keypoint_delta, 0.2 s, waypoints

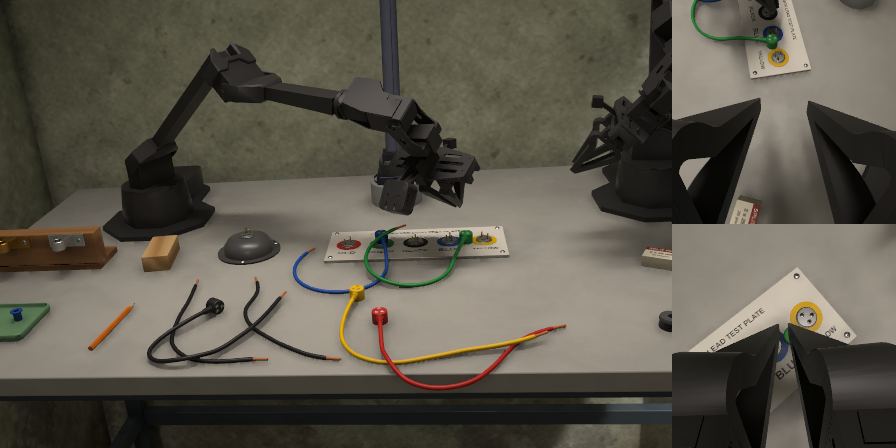R 158 433 1140, 42 84 35, 72 -7 -69, 7. L 346 369 1095, -62 74 26, 36 -3 93, 36. Camera 511, -3 37 93, 100 9 0

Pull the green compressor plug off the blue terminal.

R506511495483502512508502484 L500500500500500500500500500
